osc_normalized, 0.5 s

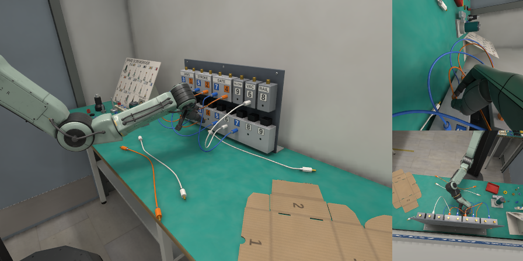R 762 229 822, 69 32 -65, -41 91 1, 0, tips 19 42 148, 22 70 150, 8 54 76, -14 52 67. Base. Camera 547 -690 1194, 19 89 -41, 97 -23 -5

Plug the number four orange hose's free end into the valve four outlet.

[0.002, 0.003, -0.003, 0.000, 0.000, 0.000, 1.00, -0.006, -0.049, 0.013, -0.012, 0.043, 0.017, 0.000, 0.000, 0.000, 0.000, 0.000, 0.000, 0.000, 0.000, 0.000]
